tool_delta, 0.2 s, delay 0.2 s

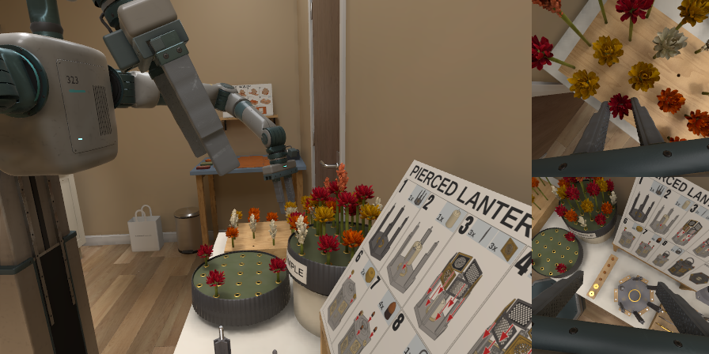R -71 58 396, 35 93 14, 37 0 -93, 128. L 61 374 1088, 16 98 -14, -70 1 -71, 38. Base. Camera 475, -1 23 97, 100 5 0

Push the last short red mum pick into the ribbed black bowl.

R500500500500500500500 L523508411500500500494 B500500500
